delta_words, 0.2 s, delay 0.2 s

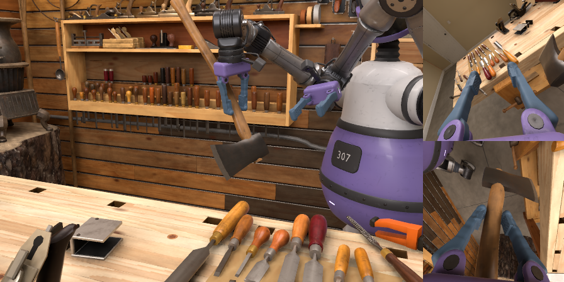R 62 165 1037, 10 99 11, -81 15 -57, 30. L 231 162 954, -54 31 -79, -75 24 61, 54. Camera 373, 0 24 97, 100 0 0

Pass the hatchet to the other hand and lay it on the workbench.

R left 23 near 28 tipnear 13 cw 9 tipright 6 close 30 L right 1 near 1 tipaway 0 open 1
